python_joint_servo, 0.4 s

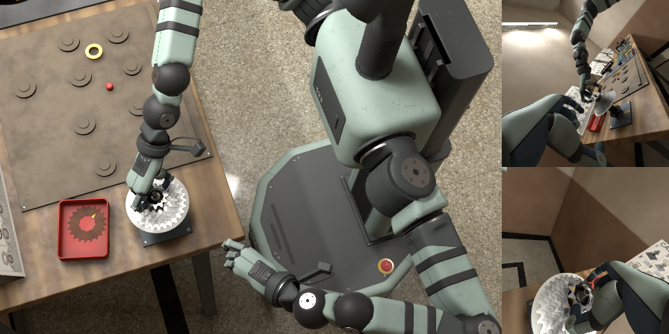R joints 125 16 59 102 32 -3 -23, 502 50 988, -13 21 -97, 86 51 0, 29, tips 13 11 91, 13 69 92, 5 38 54, -8 36 48. L joints 113 100 82 133 37 -24 -93, 389 234 1030, 27 -39 -88, -50 72 -48, 38, tips 13 -5 96, 13 -75 97, 5 -36 62, -8 -34 56. Torso joints 696. Base. Camera 506 592 2453, -13 -35 -93, -95 31 1
right.servo_j([2.181, 0.288, 1.037, 1.782, 0.561, -0.060, -0.409])
right.gripper.move(0.029)
right.move_thumb(0.013, 0.011, 0.091)
right.move_index(0.013, 0.069, 0.092)
right.move_middle(0.005, 0.038, 0.054)
right.move_ring(-0.008, 0.036, 0.048)
left.servo_j([1.970, 1.750, 1.429, 2.328, 0.648, -0.413, -1.627])
left.gripper.move(0.038)
left.move_thumb(0.013, -0.005, 0.096)
left.move_index(0.013, -0.075, 0.097)
left.move_middle(0.005, -0.036, 0.062)
left.move_ring(-0.008, -0.034, 0.056)
torso.move(0.696)
base.move(0.000, 0.000, 0.000)

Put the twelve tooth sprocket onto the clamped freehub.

right.servo_j([2.181, 0.296, 1.036, 1.785, 0.560, -0.060, -0.415])
right.gripper.move(0.014)
right.move_thumb(0.013, 0.015, 0.090)
right.move_index(0.014, 0.063, 0.090)
left.servo_j([1.970, 1.748, 1.428, 2.333, 0.646, -0.407, -1.621])
left.move_thumb(0.013, -0.005, 0.095)
